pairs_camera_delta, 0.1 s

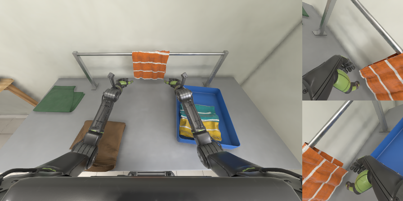R 123 -142 737, -67 -35 65, 74 -31 60, 39, tips 15 20 124, 21 74 126, 4 74 125, -13 75 122, -28 76 109. L -159 -142 737, 67 -35 65, 74 32 -59, 39, tips 15 -20 125, 21 -74 126, 4 -74 125, -13 -75 122, -28 -76 109. Base. Head 0 52. Camera 652, 0 -61 -79

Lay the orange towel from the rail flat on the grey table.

R: position x=-3 y=-1 z=+5 rotation rx=+0.4 ry=+0.2 rz=+0.4 grip=+1 thumb thumb_x=+0 thumb_y=+0 thumb_z=+0 little little_x=+0 little_y=+0 little_z=+0 | L: position x=+3 y=-3 z=+4 rotation rx=+0.4 ry=-0.7 rz=-0.1 grip=+1 thumb thumb_x=+0 thumb_y=+0 thumb_z=+0 little little_x=+0 little_y=+0 little_z=+0 | base forward=+0 left=+0 turn_left=+0.0
